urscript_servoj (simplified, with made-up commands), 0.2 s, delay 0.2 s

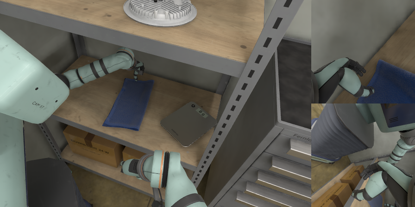R joints 102 60 -79 126 -90 57 101, 418 -20 154, 29 19 -94, -74 67 -9, 41, tips 12 13 104, 18 66 105, 3 66 106. L joints 37 48 6 90 46 -94 75, 624 491 57, 5 1 -100, -75 -66 -5, 40, tips 13 -13 104, 18 -66 105, 4 -66 105. Torso joints 71. Camera 325 -264 752, 32 59 -74, 91 -42 6
right: servoj([1.7815, 1.0485, -1.3791, 2.1972, -1.5780, 0.9896, 1.7541])
right: rq_move(127)
right: set_thumb([0.012, 0.013, 0.104])
right: set_index([0.018, 0.066, 0.105])
right: set_middle([0.003, 0.066, 0.106])
left: servoj([0.6539, 0.8356, 0.1087, 1.5737, 0.8054, -1.6472, 1.3036])
left: rq_move(127)
left: set_thumb([0.013, -0.013, 0.104])
left: set_index([0.018, -0.066, 0.105])
left: set_middle([0.004, -0.066, 0.105])
set_torso([0.071])

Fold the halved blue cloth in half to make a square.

right: servoj([1.7827, 1.0490, -1.3785, 2.1988, -1.5781, 0.9904, 1.7556])
right: set_thumb([0.013, 0.013, 0.104])
right: set_middle([0.004, 0.066, 0.106])
left: servoj([0.7258, 0.7628, 0.1160, 1.5277, 0.7621, -1.8597, 1.5091])
left: rq_move(126)
left: set_index([0.017, -0.066, 0.105])
